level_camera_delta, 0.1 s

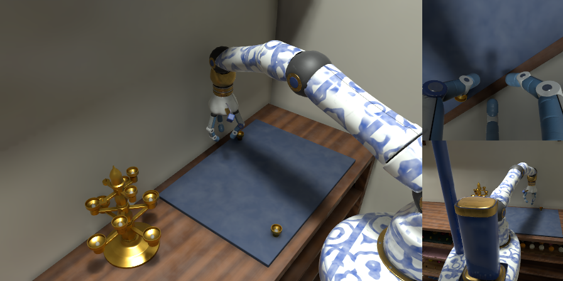R 20 713 992, 0 100 0, -95 0 30, 42, tips 0 -29 146, 25 15 147, -25 14 147. Base. Camera 802, -2 60 80, 100 3 0

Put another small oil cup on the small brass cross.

R501500500500500500501i500500500m500500500 B500457501
